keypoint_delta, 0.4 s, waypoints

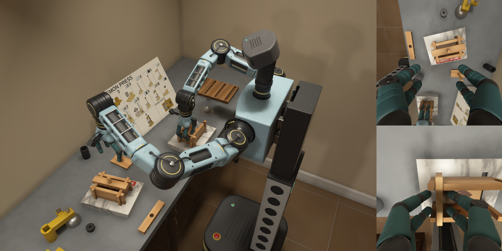R -24 1030 1076, 1 100 2, 50 -2 87, 27, tips 18 -22 131, 19 21 131, -19 22 131, -19 -22 131. L -292 831 782, 0 100 0, -87 0 49, 70, tips 19 43 131, 19 -43 131, -19 -43 131, -19 43 131. Base. Camera 1113, -1 67 74, 100 1 0

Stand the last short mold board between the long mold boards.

R507425533491500500507500500t500500500i500500500m500501500r500500500 L500500500504500498496500502t500500500m500500500r500500500 B500500500
